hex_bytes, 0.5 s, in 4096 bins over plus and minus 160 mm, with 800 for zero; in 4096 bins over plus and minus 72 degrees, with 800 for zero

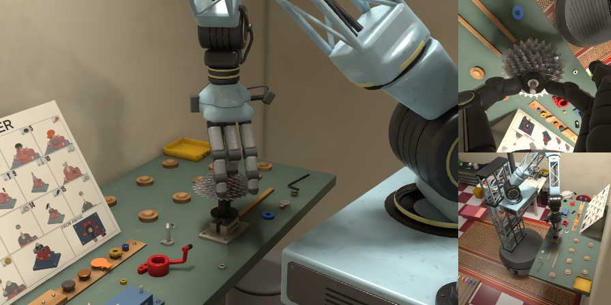R -9 470 1130, 0 100 0, 25 0 -97, 34, tips 0 -31 158, 30 94 177, 0 26 160, -30 94 176. Camera 618, 0 36 93, 100 0 0

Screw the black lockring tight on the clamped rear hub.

8017FD80380C7FA7F1B6D8007D47F180094D73580083A7FB80092F752
